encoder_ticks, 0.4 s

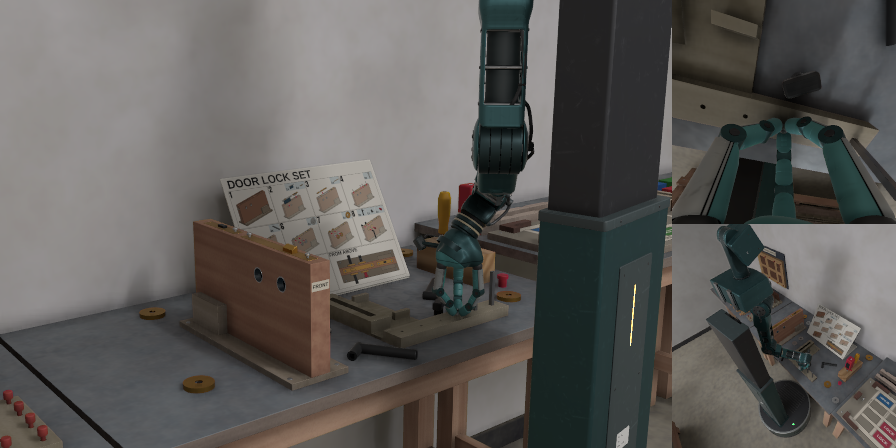R joints 56 -11 82 33 -93 53, 222 -103 37, 0 -1 -100, -41 -91 1, 5, tips 0 -12 152, 9 5 152, -9 5 152. Torso joints 837. Base. Camera -689 1244 592, 66 -72 -23, -74 -68 0
2683,1918,2976,2423,989,2653,5,0,-12,152,9,5,152,-9,5,152,837,0,0,2048

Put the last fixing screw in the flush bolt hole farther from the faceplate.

2679,1911,3005,2426,972,2668,0,0,-3,149,-2,-1,146,2,-1,146,837,0,0,2048
